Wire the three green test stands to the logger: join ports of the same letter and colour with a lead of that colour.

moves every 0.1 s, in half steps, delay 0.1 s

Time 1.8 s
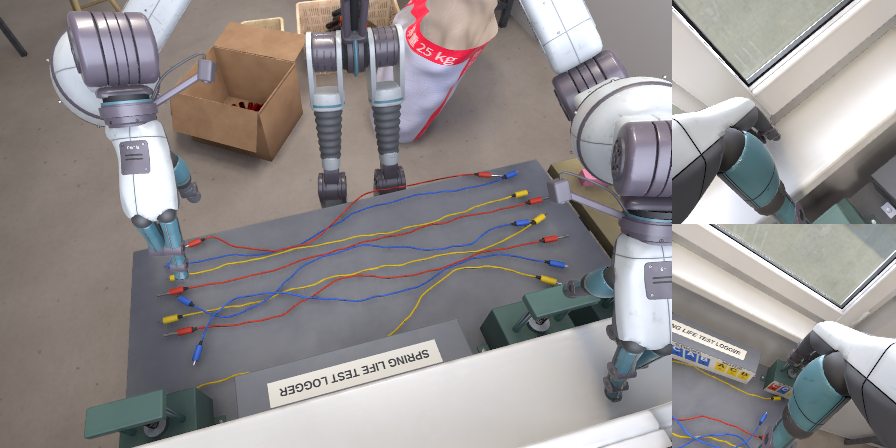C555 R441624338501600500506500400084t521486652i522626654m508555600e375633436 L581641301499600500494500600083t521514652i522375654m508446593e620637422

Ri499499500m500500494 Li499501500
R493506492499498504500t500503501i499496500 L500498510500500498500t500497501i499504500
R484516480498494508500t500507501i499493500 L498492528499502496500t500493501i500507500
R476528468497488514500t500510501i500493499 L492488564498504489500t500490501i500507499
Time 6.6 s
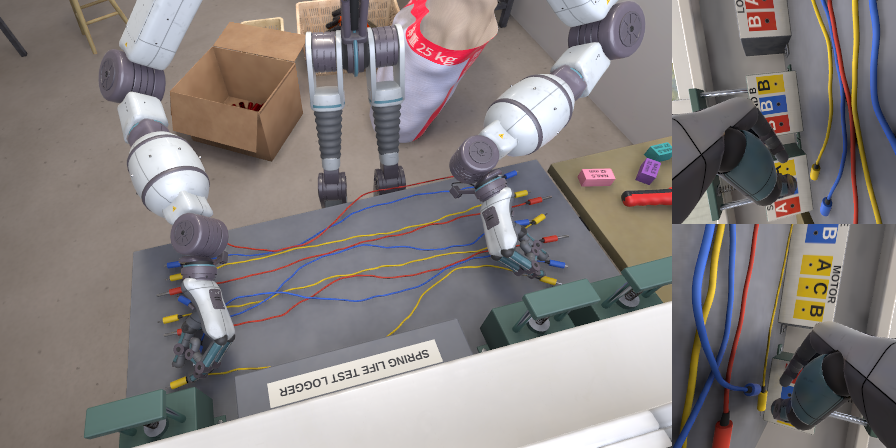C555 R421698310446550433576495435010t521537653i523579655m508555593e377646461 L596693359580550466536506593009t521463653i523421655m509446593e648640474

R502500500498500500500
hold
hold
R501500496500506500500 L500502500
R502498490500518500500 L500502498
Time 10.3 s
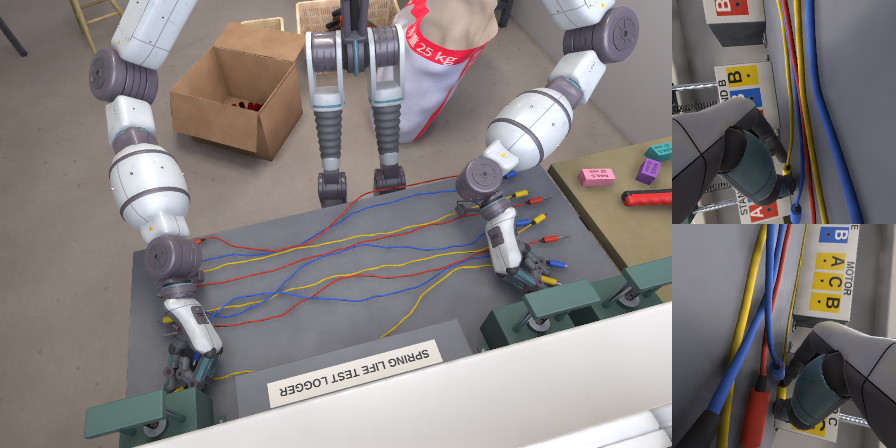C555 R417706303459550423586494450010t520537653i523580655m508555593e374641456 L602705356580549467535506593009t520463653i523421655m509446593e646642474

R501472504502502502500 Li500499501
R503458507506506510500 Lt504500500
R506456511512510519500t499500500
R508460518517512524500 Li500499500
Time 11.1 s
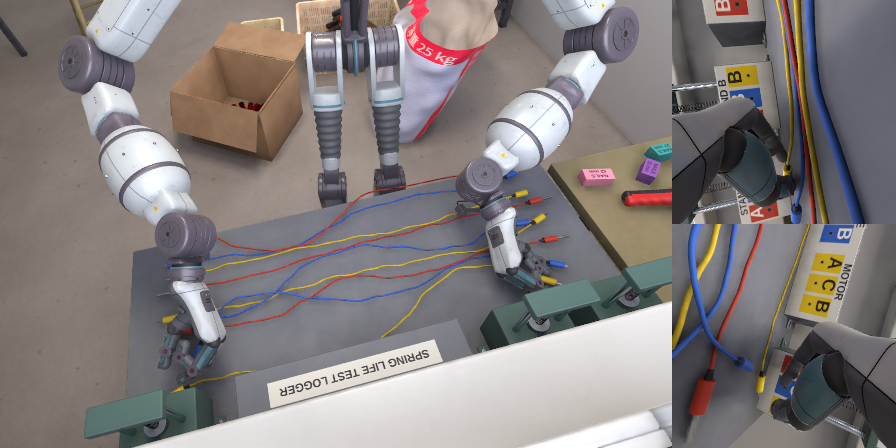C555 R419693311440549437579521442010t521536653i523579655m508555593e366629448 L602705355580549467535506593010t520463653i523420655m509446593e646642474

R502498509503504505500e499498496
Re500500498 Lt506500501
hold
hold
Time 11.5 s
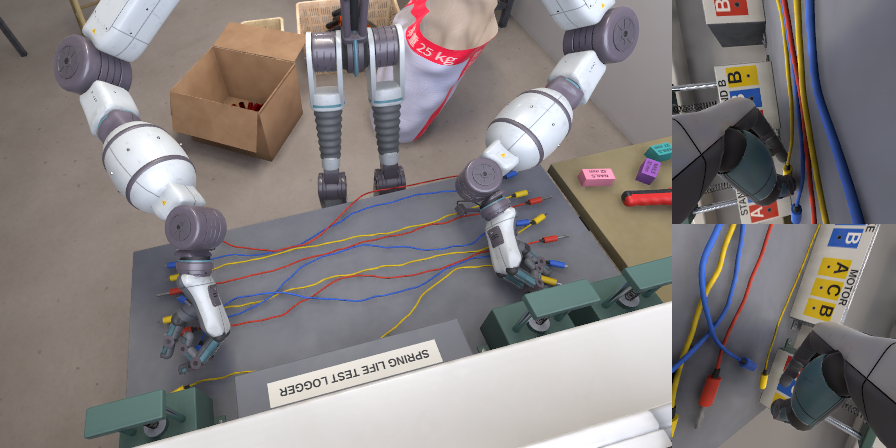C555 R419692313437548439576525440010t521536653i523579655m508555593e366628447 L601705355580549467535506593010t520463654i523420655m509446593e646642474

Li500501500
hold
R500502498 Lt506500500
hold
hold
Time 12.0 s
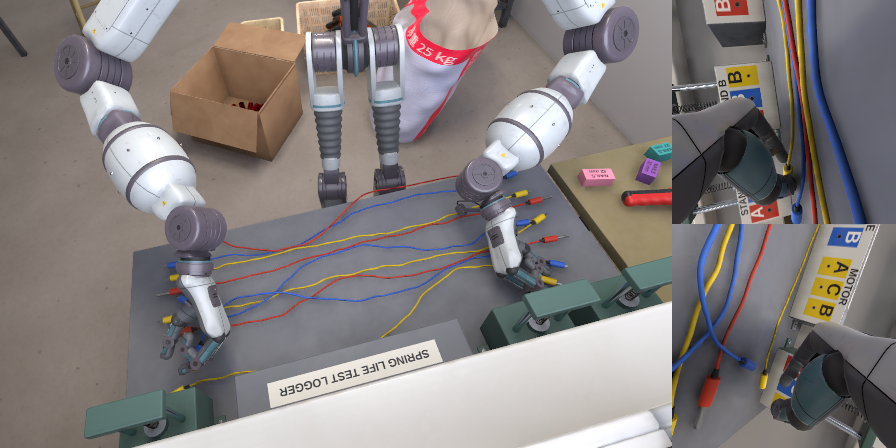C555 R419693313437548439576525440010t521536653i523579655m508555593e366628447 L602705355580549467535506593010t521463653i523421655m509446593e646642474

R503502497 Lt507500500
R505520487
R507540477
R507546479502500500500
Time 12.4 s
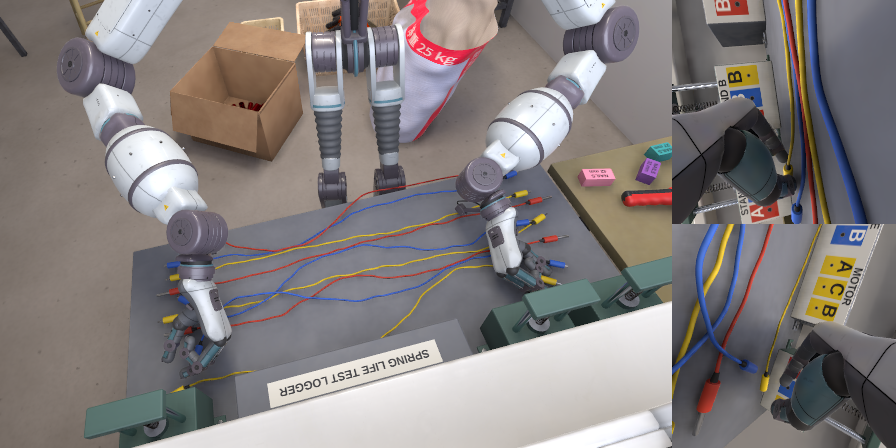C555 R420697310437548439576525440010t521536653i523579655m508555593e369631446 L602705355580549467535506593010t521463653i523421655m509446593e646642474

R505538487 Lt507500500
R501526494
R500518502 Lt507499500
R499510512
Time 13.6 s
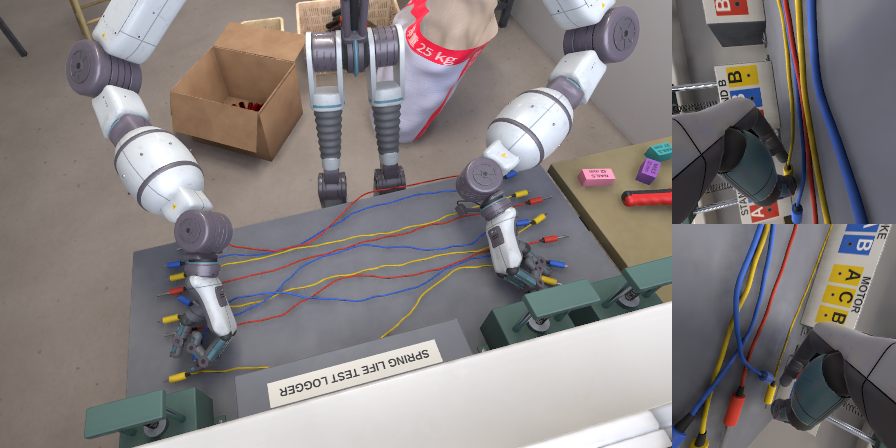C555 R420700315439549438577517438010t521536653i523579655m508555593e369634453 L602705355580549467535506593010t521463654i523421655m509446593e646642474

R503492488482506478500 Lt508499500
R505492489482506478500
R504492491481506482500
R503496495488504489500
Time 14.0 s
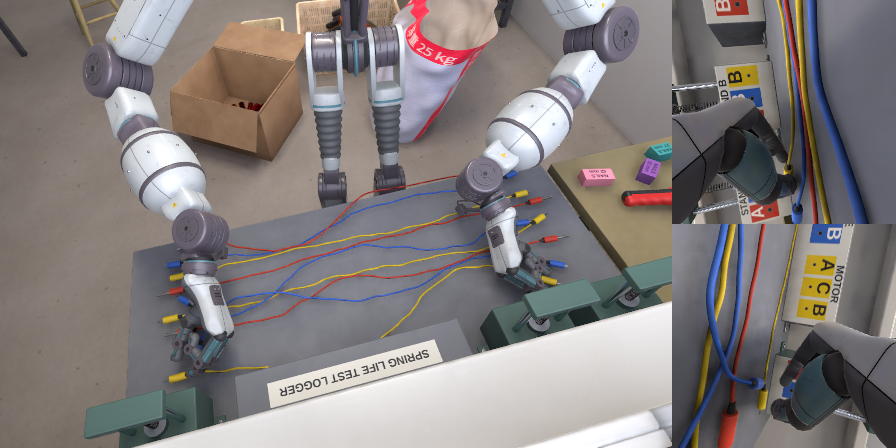C555 R420698313443551435575499434010t521536653i523579655m508555593e371639457 L602705355580549467535506593010t521463654i523421655m509446593e646642474

R500500498495502497500
hold
hold
R503500497502514502500
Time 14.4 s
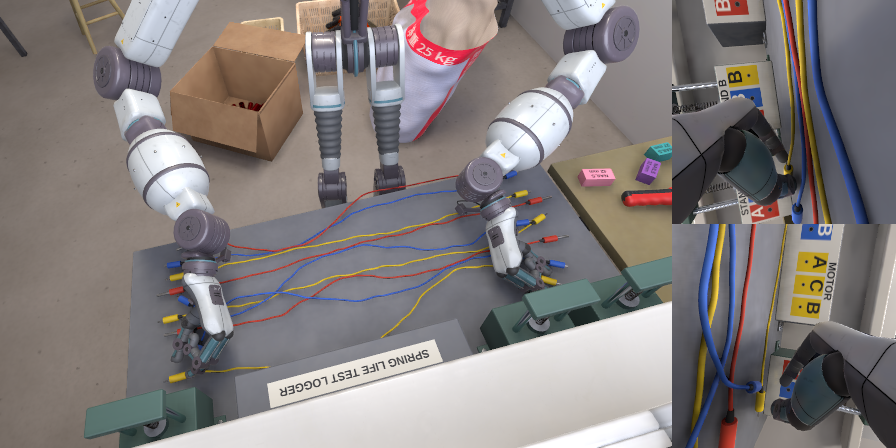C555 R421698313444550434574494433010t521536653i523579655m508555593e374642461 L602705355580549467535506593010t521463653i523421655m509446593e646642474

R505498497503530503500
R507496495503536503500e552540477
R505496495505538503500
R503496495505538503500
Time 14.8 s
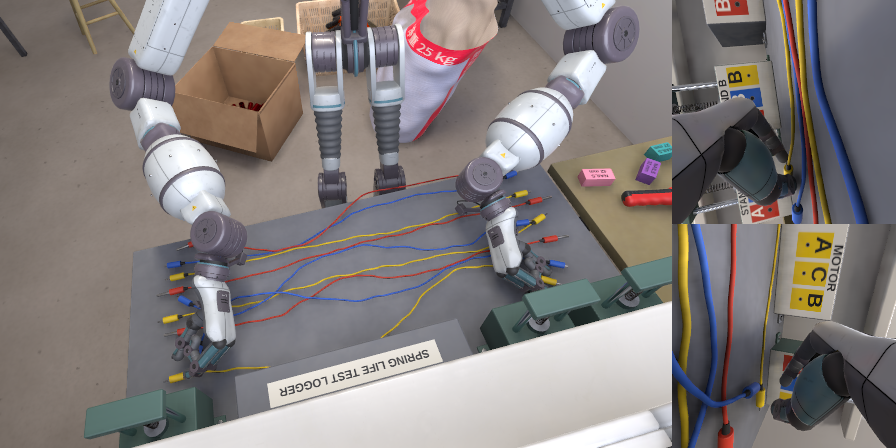C555 R421697313431550448559497419010t521536653i523579655m508555593e381648458 L602705355580549467535506593010t521463653i523421655m509446593e646642474

R503496497505538505500 Lt508499500
R503496495505538505500 Lt508499499
R503498497505534505500
R491508502511522506500
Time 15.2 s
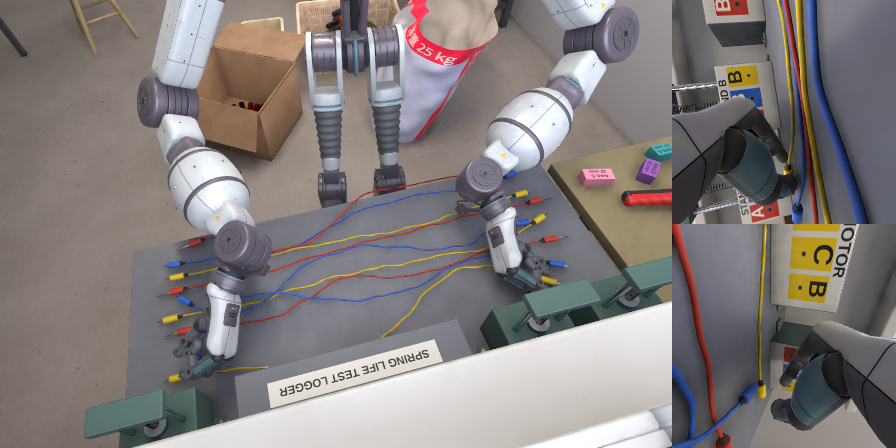C555 R420697313419550470535501406010t521536653i523579655m508555593e395656452 L602705355581549467535506593010t521463653i523421655m509446593e646642474

R480520508517510506500
R480526508513502505500
R489524504
R496518499502500500500
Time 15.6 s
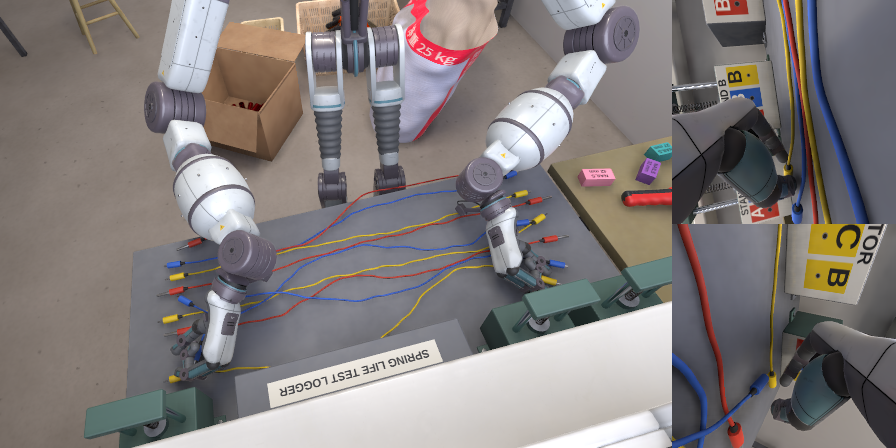C555 R417701315415549480528511405010t521536653i523579655m508555593e399658449 L602705355581549467535506593010t521464653i523421655m509446593e646642474

R501508494 Lt508499501
R505504489
R506504483
R507508477i500502501
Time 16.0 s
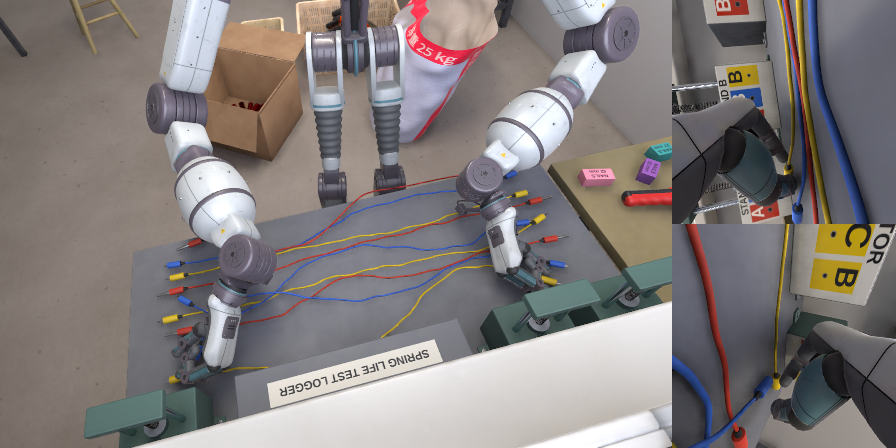C555 R417702313415549480528511405010t521536653i523579654m508555593e401658447 L602705355580549467535506593009t522463653i523421655m509446593e646642474

R505510477
R503508484500492500500
R498508489500484500500
R495506493500480500500
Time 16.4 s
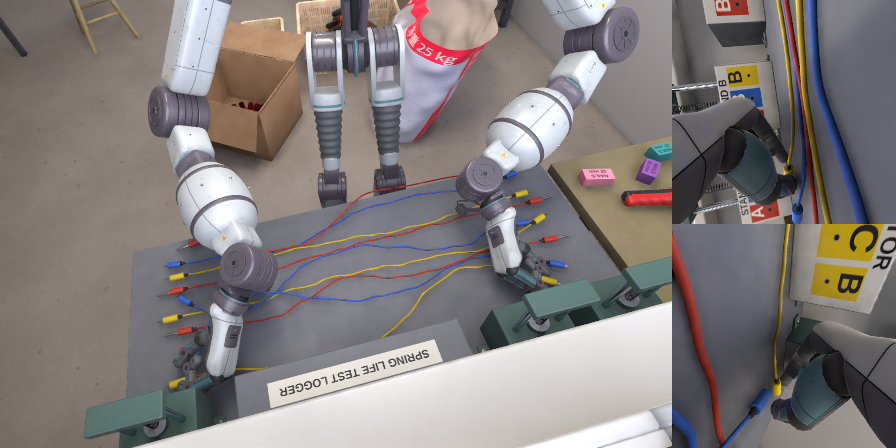C555 R418703309416549476533511406011t521536653i523580655m508555593e400657445 L602705355580549467535506593010t521463653i523421655m509446593e646642474

R495506493500478498500
R497506493497478497500
R497504493491480494500
R499504494489480494500e463484521
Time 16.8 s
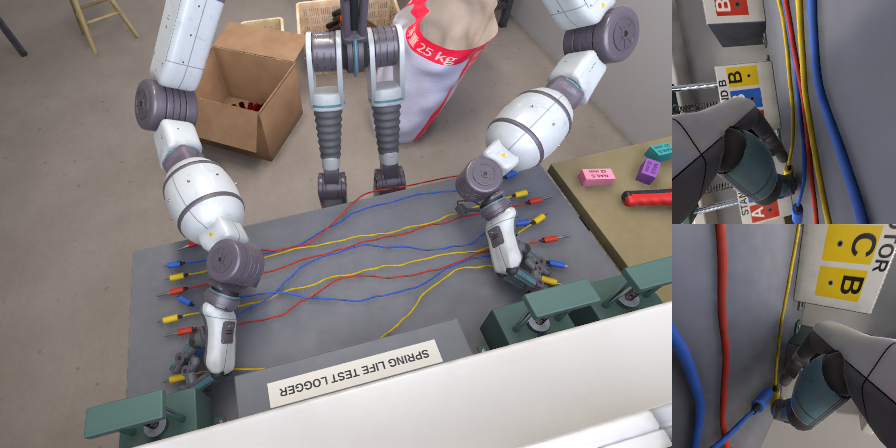C555 R418704307422550462547507412011t521536653i523580655m508554593e393654449 L602705355580549467535506593010t521463653i523421655m509446593e646642474

R497504493487482493500
R499510494485494493500
R501514496486506491500t501501500
R502512498491508494500 Lt507499500
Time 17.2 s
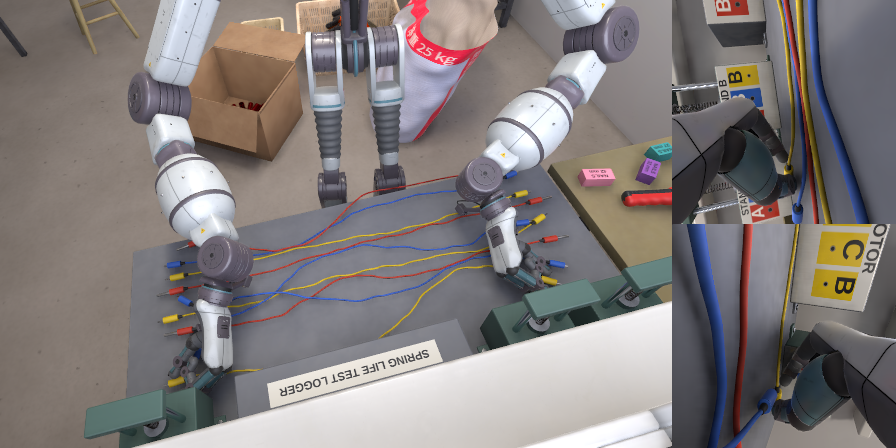C555 R418705306427549453553497415011t520536653i523580655m508554593e390653452 L602705355580549467535506593010t522463653i523421655m509446593e646642474

hold
hold
Rt502502500i500497500 Lt504497500i500503500
Rt501505500i500494500 Lt501494500i501506500
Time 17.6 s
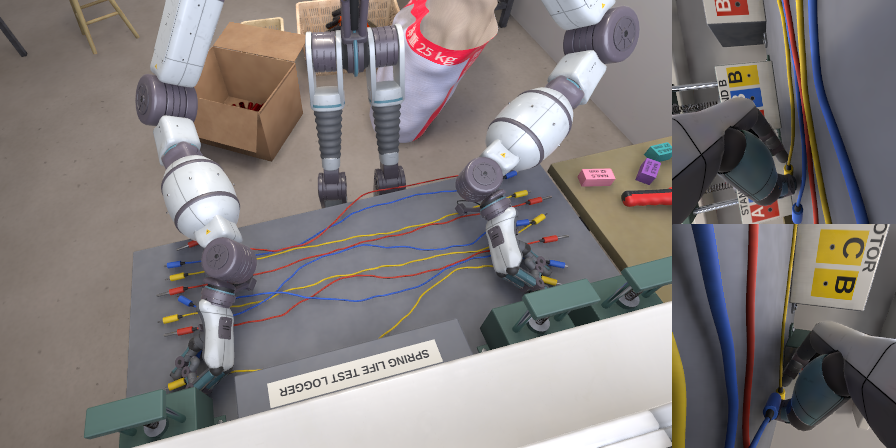C555 R418706306426549453550494414010t520536653i523580655m508554593e393656453 L602705355580549467535506593009t522463653i523421655m509446593e646642474

Lt500494500
Rt501505500i501493500 Lt501494500i501506500
Rt501505500i501492499 Lt501494500i501507500
R500504500t501505500i501492499 Lt501495500i501507500
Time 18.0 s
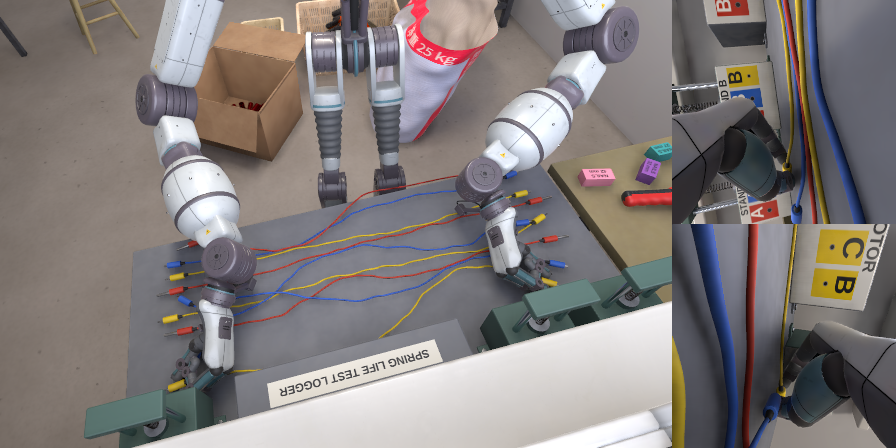C555 R418706306427549453551494414004t520541653i524575656m508554593e393656453 L601705355580549466535506593002t521458654i524426656m509446593e646643474

Rt501502500i501491499 Lt501497499i501505498
Rt501505499i501492498m500500499 Lt502492497i502510496m500500497
Rt501510497i502487496m500500497 Lt502486495i503515494m500501496
Rt502515495i503484494m500500496 Lt502486495i503516494
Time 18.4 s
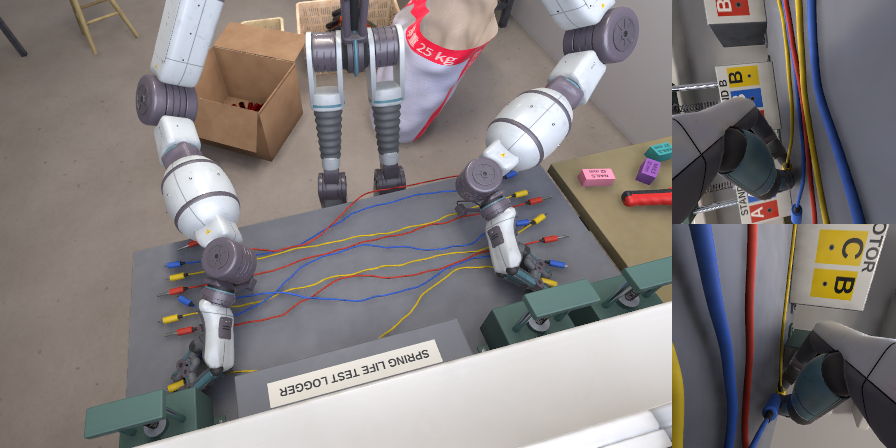C555 R418706306427549453551493414001t521542654i524572656m508554591e393656453 L601705355580549466535507593000t521456653i524427655m509446591e646643474

Rm500500496 Lt502486496i503517495m500500496
Rt502516495i503482494m500500496 Lm500500496
Rm500500496 Lm500500496
Rm500500496 L500504502502498500500m500500496
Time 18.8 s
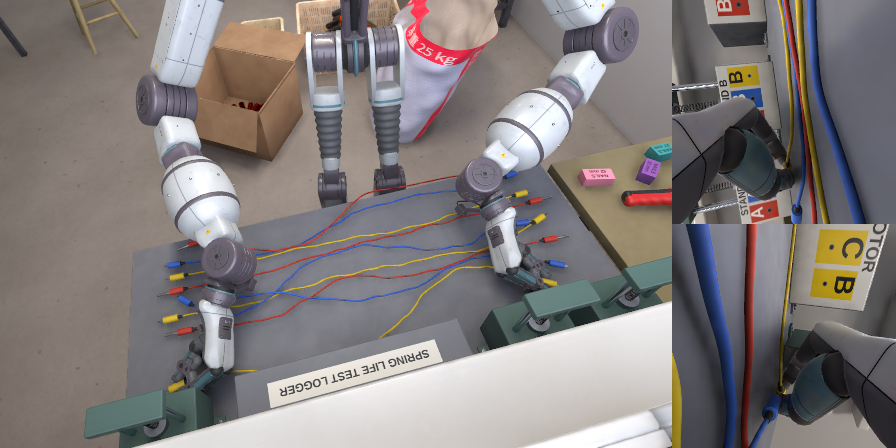C555 R418706306427549453550493414000t521543653i524571656m508554587e393656453 L601705355580549466535507593000t521456653i524427656m509446586e646643474

hold
R500504500m500500496 Lm500500496
R500500500 L500502500
R500484502502498500500i503483494m500500496 L500490500m500500497
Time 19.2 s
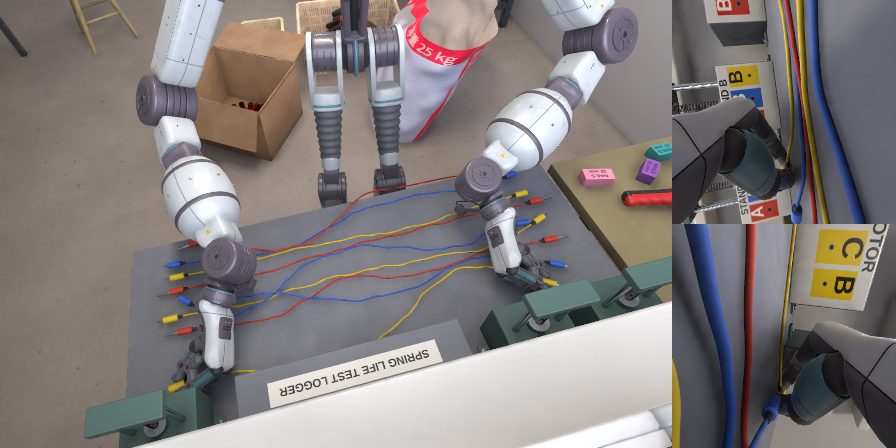C555 R418706306426549453550494414000t521543653i524571656m508554582e393656453 L601705355580549467535506594000t521456653i524427656m509446582e645643474

R502464502502494500500t502513496i502485495m500501497 L498474502502502500500e513484495
R505448505500484500500t502509498i502490497 L496454501500510500500t502488496i502514495m500499498e529468498
R512444513502472500500t502508498i502491497 L489446504500520498500t501493498i501509497e538456504
R522452523502460500500t502509498 L474450505502530498500m500499499e541454507
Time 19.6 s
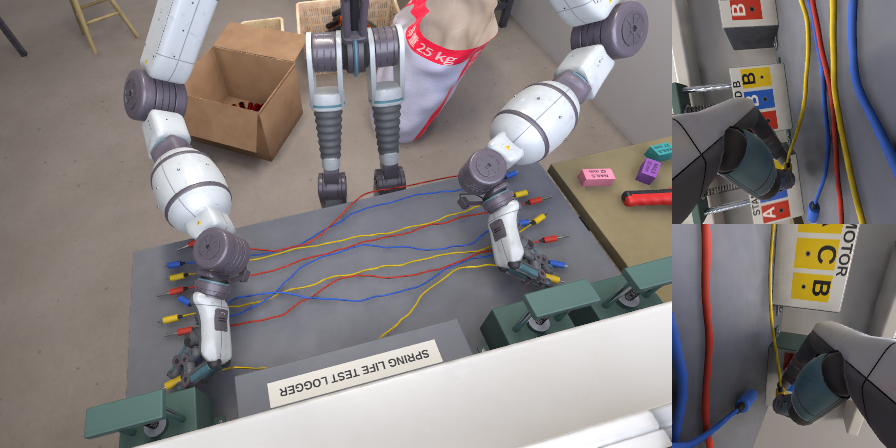C555 R420696307432549445560495420001t521542654i525571656m508555579e384649454 L600697356578549461542506591000t521457653i524428656m509445579e651637474

R530458529502452500500t501512497i501489497 L462454504502534500500i501508497e540454505
R537478537504448501500t501513496i501488496 L454470506502538500500t501491498i501510497
R537480535502448500500t502514496i502486496 L450480503500542498500t502489497i502511496
R537492535502448500500t503515495i503485495 L448492505502544498500t502488496i502512496
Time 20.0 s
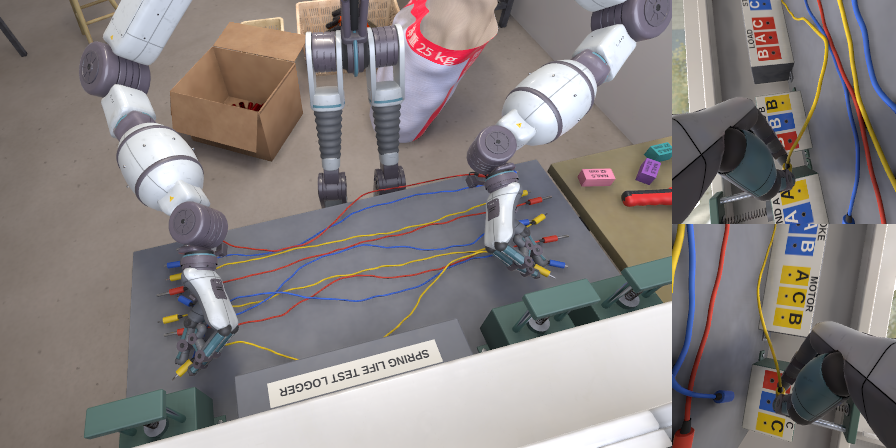C555 R428689313455549425585496447000t520542654i524570656m508555579e367634457 L590689356565549442565504576000t521457653i524428655m509445579e658628475

R537500535502448500500t503517495i503484495 L446498503502544500500t502486496i502514496
R538502533502446500500i502484494m500501500 L447502501502544500500t502485495i502515495
R538506531502446500500 L445508500502544500500
R539510529504448501500t503516495 L446512496502542500500
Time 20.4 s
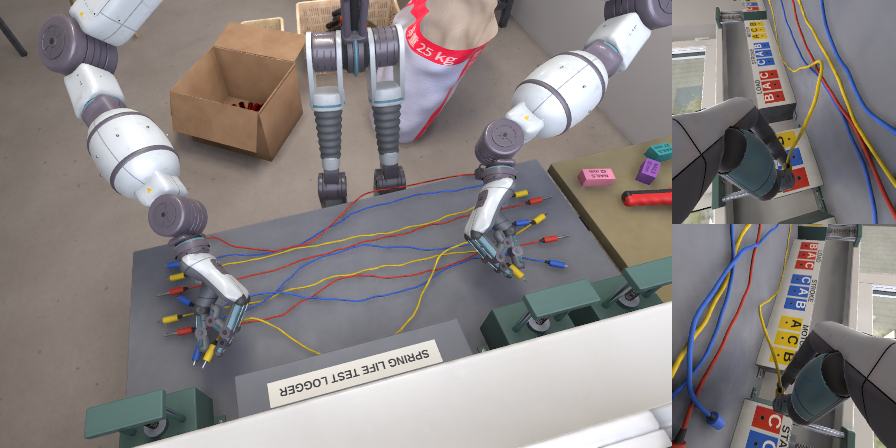C555 R439688319486548413599497483000t521542653i524570656m508556579e356618454 L577689355544549425586503552000t521456653i524428655m509445579e662623475

R543516526504450501500 L447518490502540500500e503486476
R544522516504454501500e497450440 L456524478502536500500
R542528503504460499500e511474441 L466528466502530500500
R532530483504472501500 L482524461502520500500
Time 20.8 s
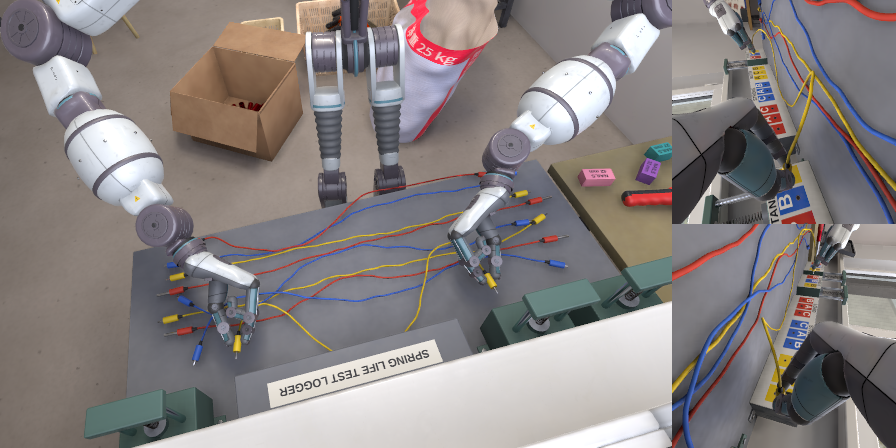C555 R450693323515549414599498516001t521542653i524570656m508556579e355608443 L567693351524549416596502528000t521457653i524429655m509445579e661622469

R522522466502484500500 L498516463502510500500
R512512474502492500500 L503510478
R504504491t502514496i502487496 L502504492t502490497i502510496
R500500500t502510497i501491497 Lt502494499i501507498
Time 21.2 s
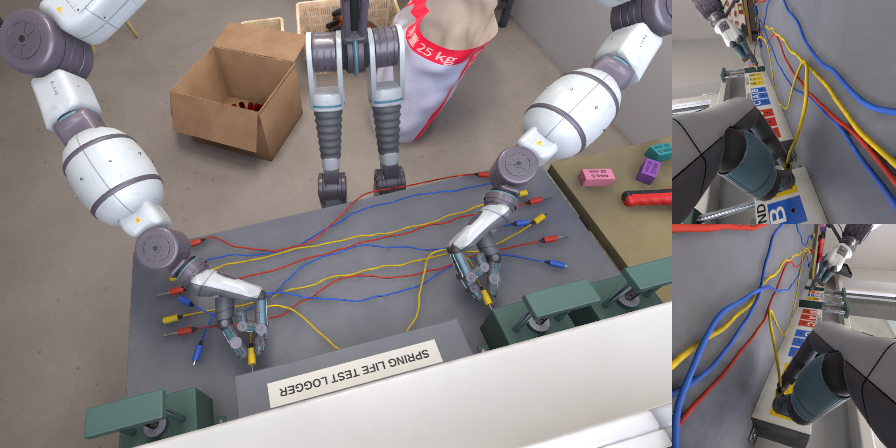C555 R453695318521550416597498523001t521542653i524570656m508556579e359608436 L566696345520550416597502524000t521457653i524429655m509445579e660622466

Rt502508498i501492498 Lt502493498
Rt502509498
Lm500500501
Rm500499501
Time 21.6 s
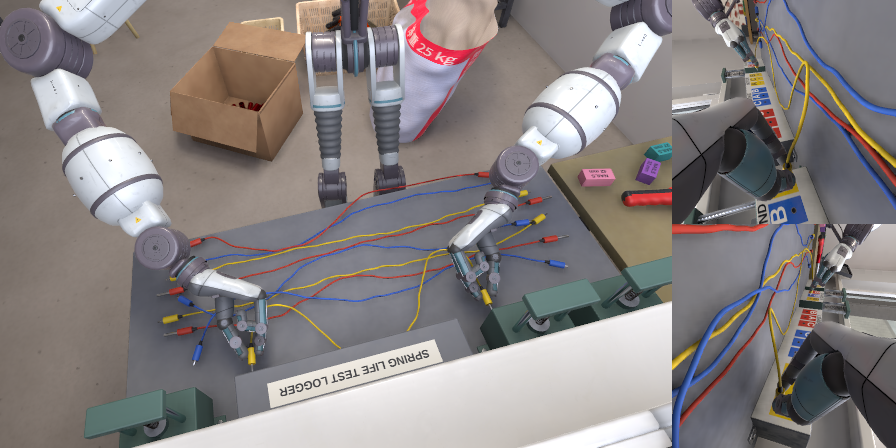C555 R453696319521550416597498523001t521542654i524571656m508556579e359608436 L566695346520550416597502524000t521457653i524428656m509445579e660622466

L500502500
hold
hold
hold
R502500498496492499500 L498500498498500500500
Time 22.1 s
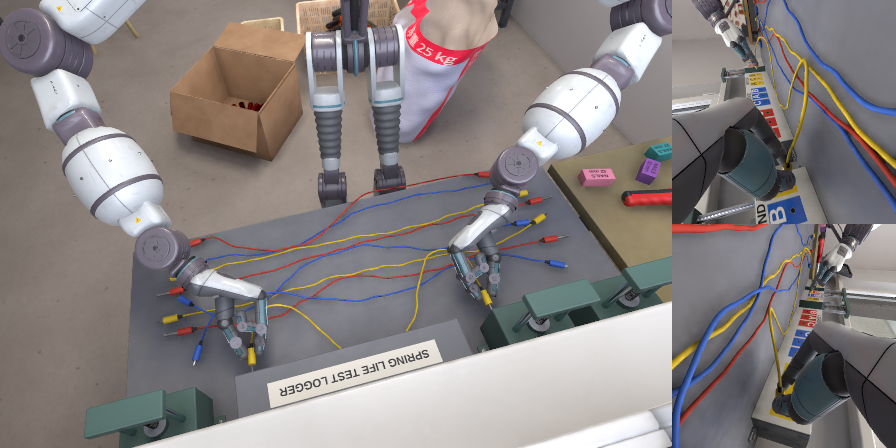C555 R453695319521550416597498523001t521542654i524571656m509555580e359608436 L566696346520550416597502524000t521457653i524428656m509445580e660622466

R505502497494486499500 L499498496496500499500
R506502493496488499500 L500498492496500499500
R505500489 L503498486
R505500487 L505500485
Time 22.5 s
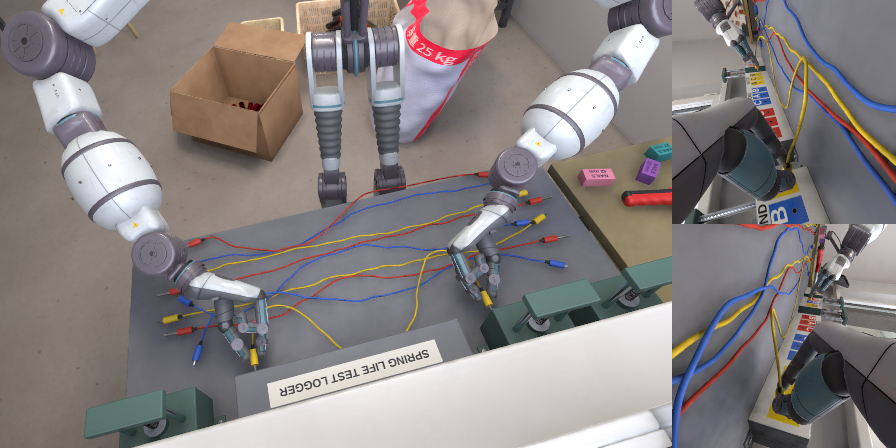C555 R454695318528547416595499531001t521542654i524571656m509555580e360609434 L566695344520548415597502524000t521457653i524428656m509445580e659623466

R503502486 L505502487
R503500488 L502500490
R502500492 L501498494
L501500496
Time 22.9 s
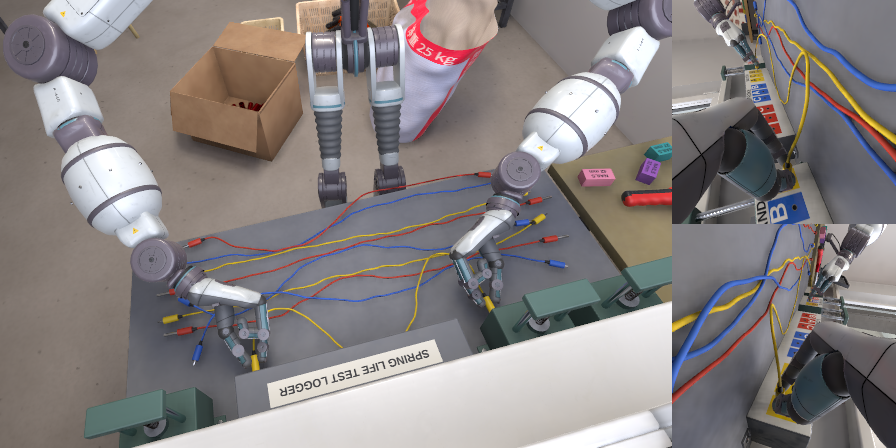C555 R455696315528548416595499531001t521542654i524571656m509555580e361610433 L567695342520548415597502524000t521457653i524428656m509445580e659624465

hold
hold
hold
Lt500491498i501509497
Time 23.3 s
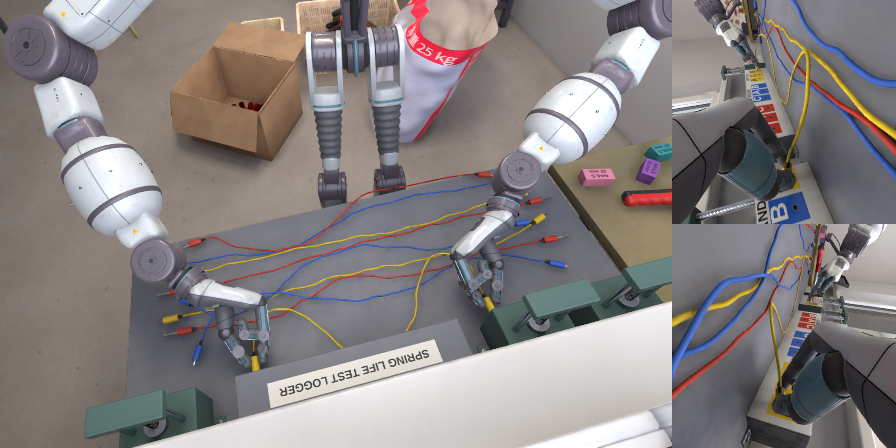C555 R455696315528548416595499531001t521542654i524571656m509555580e361610432 L567695341520548415597502524000t521457653i524428656m509445580e659624464

Lt501490497i502511496m500500499
Lt501489497i502512496
Lt501490497i502510497
Lt501493498i501507498
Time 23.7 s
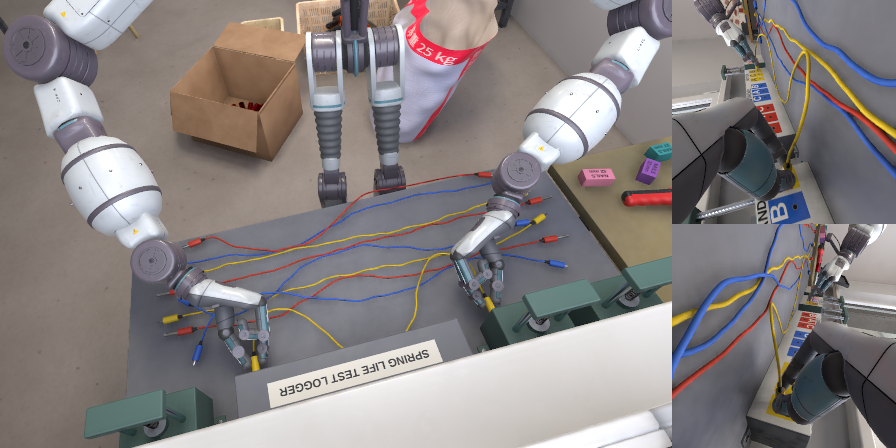C555 R455695315528548416595499531001t521542654i524571656m509555580e361610432 L567695341520548415597502524000t521457653i524428655m509445579e659624464

hold
Lm500500501
Rt502511497i501490497 Lt501491498i501509498
R501500496t503516495i503486495 L501500496t501487496i502513496
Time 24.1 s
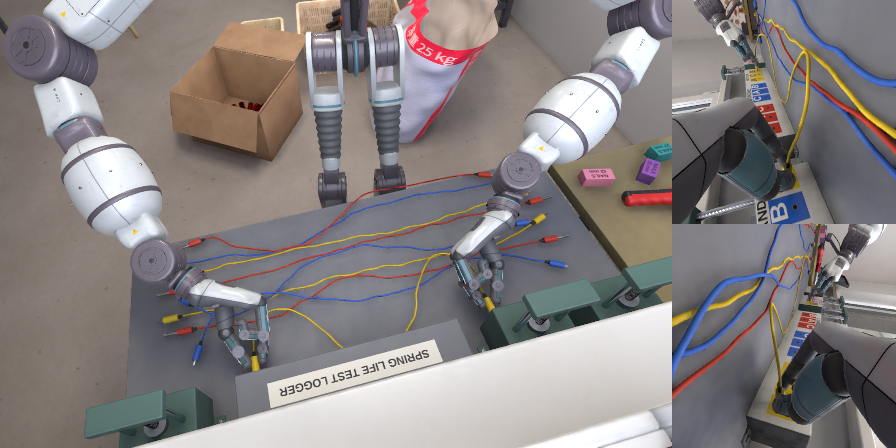C555 R455696315527548416595499531001t521542654i524571656m509555580e361610432 L567695341520548415597502524000t521457653i524428655m509445579e659624464

R501500494t503517495i503484495 L501500494t501485496i502515495
R501500494m500501499 L502500492t502482494i503518493m500500499
R501500494 L502500492t502479493i503520492
R501500494i502484494 L502500492t503476492i504523491
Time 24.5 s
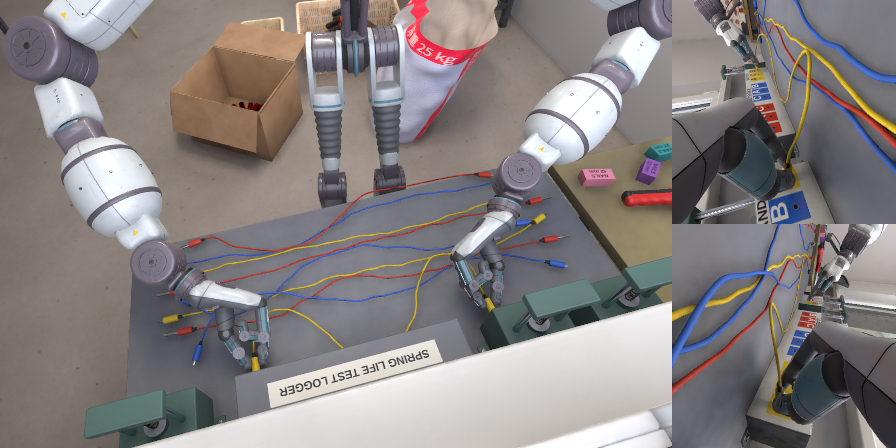C555 R455695314528548416595499531000t521543654i525571656m508556579e362610432 L567695341520548415597502524000t521457653i524429655m509445579e659623464

R501500494t503518494i502483494 L501502494t503473490i505525489
R499502494t503521493i503480492 L502502492t503471488i505528487
R502502492t504524491i504477491 L504500491t504470488i506529487
R503502488t504527490i504474489 L505500489
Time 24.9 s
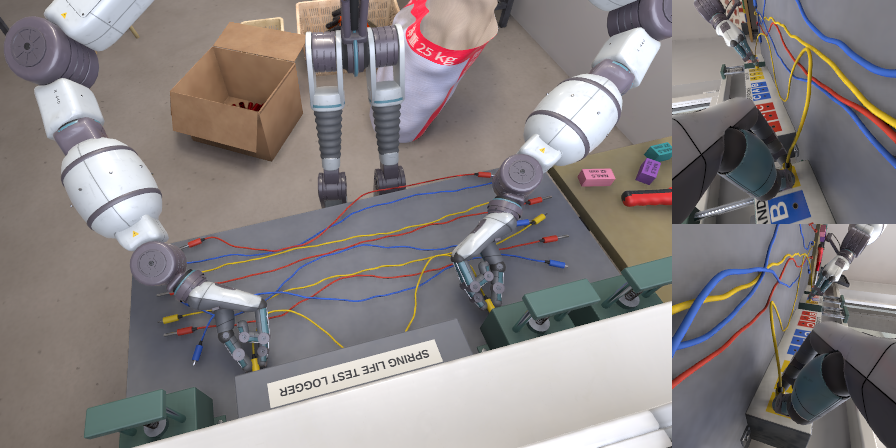C555 R455695313527548416595499531000t521543653i526570656m508556579e362610431 L567695340520548415597502524000t521456653i525429655m509445579e659623463

R503502488t504530488i504472487 L503502486
R505502489t505531487i502468485 L504504482
R505504485 L504502480
R506504483t507531488i504469486 L504502480
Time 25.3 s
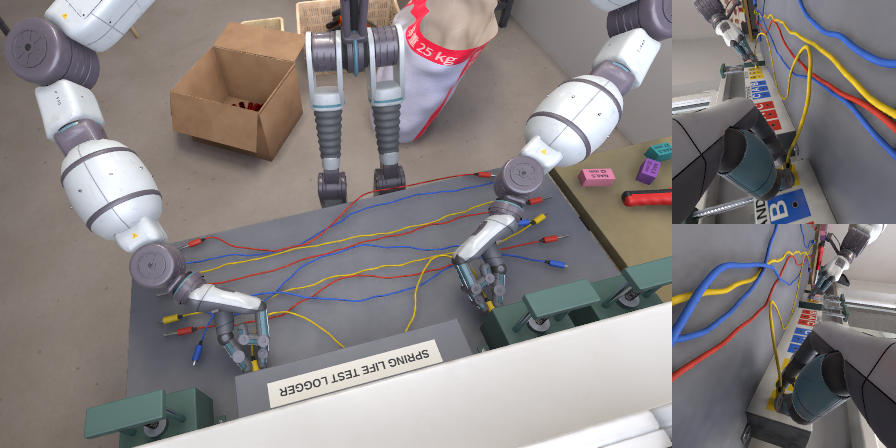C555 R456696312527548417595499531000t520544653i525570656m508556579e363610430 L567695339520548415597502524000t521456653i524429655m509445579e658624463

R504502480 L504502480
L506504481
hold
hold
R501502494t503516495i502484494 L502502490t502485495i503516494
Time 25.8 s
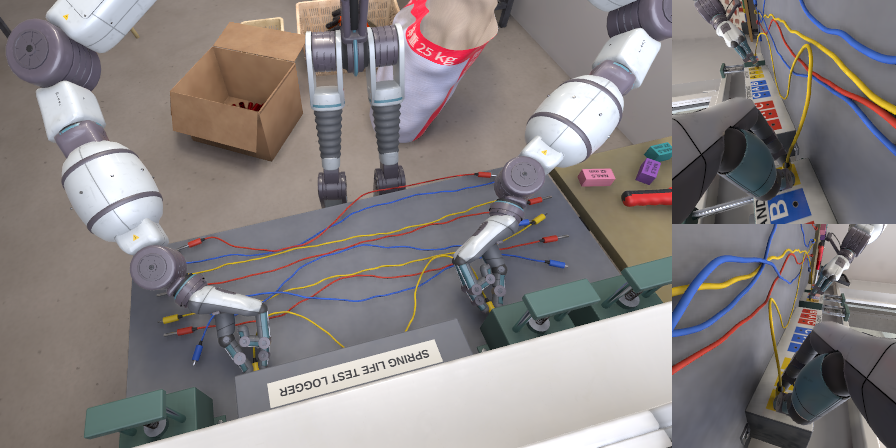C555 R456696311528548417595499531000t520544653i524570656m508556579e364610429 L567695339520548415597502524000t521456653i524429655m509445579e658624462

R500500500t499500500i500499500 L500502498t499500500i500501500
R500500500t500499500i500501500 L500502498t500501500i500499500
R500498500 L502498500
R499494506t500499500i500500499 L504488509t501500500
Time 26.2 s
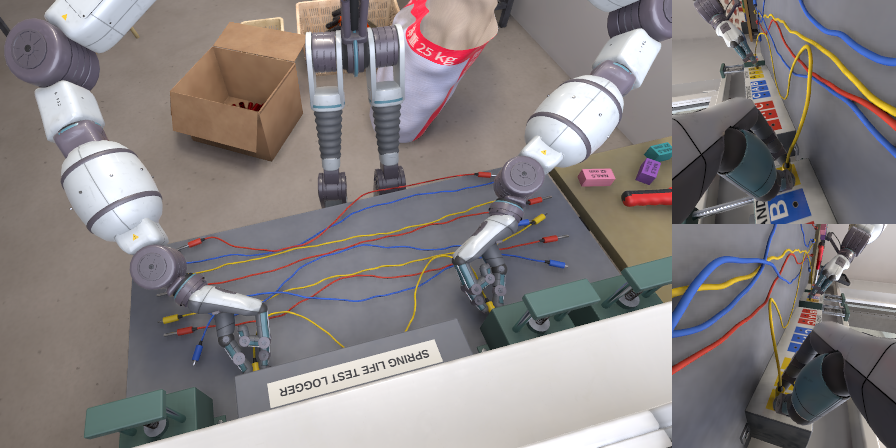C555 R456695311527548416595499530002t520543653i524573656m509556579e363610430 L567695339520548415597502524001t520458653i524428655m509445579e658624463

R495486513 L505474522500496500500t500501500i500500499
R489478520500504498500t500495499i500504499m500500501 L517468536500484500500t500505500i499497499m500500501
R482474525500508498500t501493500i499509500m500501504 L527470545500472502500t500506500i499493499m500500502
R473474529500512498500t501495500i499507500m500498508 L535476545498464502500i499494500m500501509e507502534
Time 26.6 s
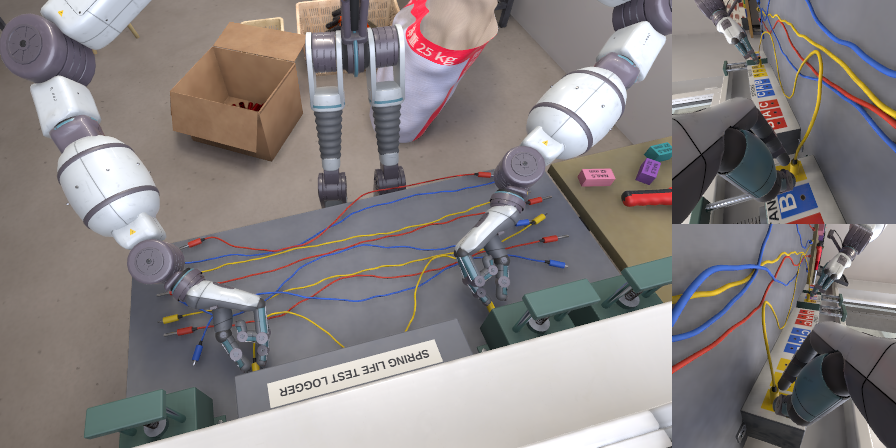C555 R455693313527548416596498529003t520541653i524573655m509556579e361608432 L570691343524548416596502529003t521459653i524426655m509445579e661621466

R463474529500516498500m500498510 L542480540498458502500m500501506
R454482533500520498500 L546486535498452502500m500503506
R448486534500524498500m500501504 L544494534498450500500m500502505
R444492531500528498500t500501500m500500503 L542496532498450500500
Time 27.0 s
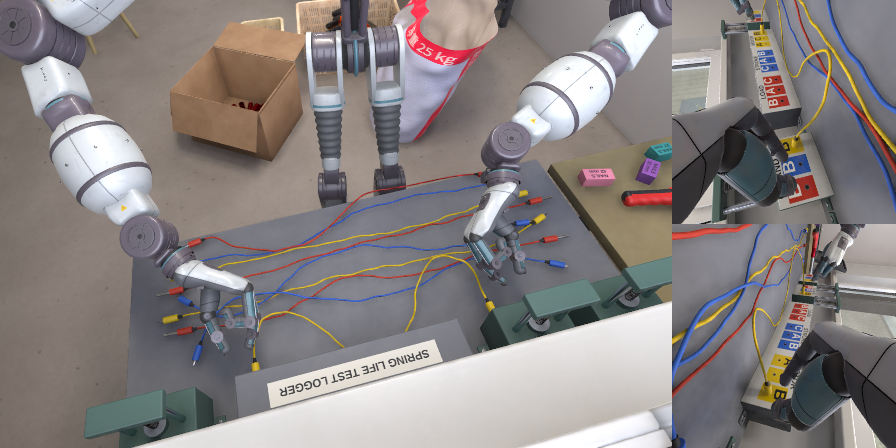C555 R445687321515548414599497516011t521536653i523580655m509554589e353605446 L581687353550549428580504559009t521463653i523420655m509447587e660624474

R445496529501528496500m500500503 L545498528498450500500
R447504525501524496500 L545502526500450502500m500499502e474538505
R450510522498522498500 L549506527500452502500
R455514517498520500500 L548512525498456500500m500499502
